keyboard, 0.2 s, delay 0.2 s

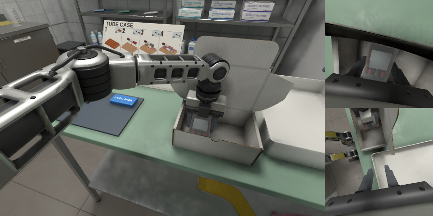R 368 143 294, -20 98 6, 31 0 95, 32. L 129 373 358, 0 100 0, 95 -1 -31, 66. Base. Head 13 39. Camera 409, 0 64 77, 100 0 0

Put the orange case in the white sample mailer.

L> f2 z11
